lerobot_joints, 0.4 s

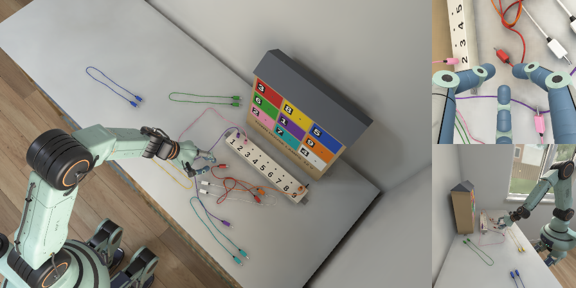R joints 3 19 120 -94 32 -44, 493 -164 54, 42 -56 -71, -42 57 -70, 25, tips 0 -21 146, 17 10 147, -18 10 146. Torso joints 166. Base. Camera 143 -432 1284, 31 21 -92, 58 -81 1
{"j1.pos": 3.2, "j2.pos": 19.5, "j3.pos": 119.9, "j4.pos": -94.2, "j5.pos": 32.2, "j6.pos": -44.0, "grip.pos": 18, "thumb_x.pos": 0.0, "thumb_y.pos": -20.8, "thumb_z.pos": 146.5, "index_x.pos": 17.4, "index_y.pos": 10.2, "index_z.pos": 146.8, "middle_x.pos": -17.7, "middle_y.pos": 10.3, "middle_z.pos": 146.5, "t1.pos": 166.0, "forward.pos": 0.0, "left.pos": 0.0, "turn_left.pos": 0.0}

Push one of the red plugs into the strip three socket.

{"j1.pos": 5.5, "j2.pos": 23.2, "j3.pos": 117.0, "j4.pos": -97.6, "j5.pos": 30.8, "j6.pos": -41.9, "grip.pos": 18, "thumb_x.pos": 0.0, "thumb_y.pos": -20.7, "thumb_z.pos": 146.5, "index_x.pos": 17.6, "index_y.pos": 10.5, "index_z.pos": 146.9, "middle_x.pos": -17.5, "middle_y.pos": 10.9, "middle_z.pos": 146.7, "t1.pos": 166.0, "forward.pos": 0.0, "left.pos": 0.0, "turn_left.pos": 0.0}
